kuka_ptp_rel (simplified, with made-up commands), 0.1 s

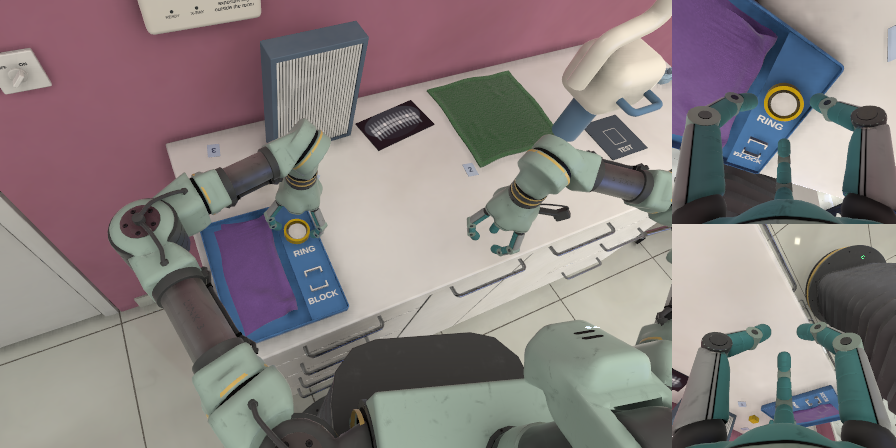R joints 96 47 -88 120 -121 115 79, 423 -203 124, 0 0 -100, -73 68 0, 35, tips 0 -25 146, 22 13 147, -22 13 147. L joints 86 37 -85 98 -132 115 10, 514 186 65, 0 3 -100, 97 -24 -1, 71, tips 0 42 146, 36 -21 147, -40 -23 147. Torso joints 367. Base. Camera 39 228 854, 50 -14 -85, -10 -99 10

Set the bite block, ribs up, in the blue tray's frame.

R: PTP_REL {A1 -0.30, A2 -0.01, A3 -0.09, A4 0.01, A5 -0.20, A6 -0.22, A7 0.11}
R: GRIP(35.4)
L: PTP_REL {A1 -0.20, A2 -0.05, A3 0.60, A4 -0.05, A5 -0.53, A6 0.77, A7 -0.45}
L: GRIP(68.2)
L: SET_middle({middle_x 1.0, middle_y -0.1, middle_z 0.0})
SET_torso({t1 2.3})
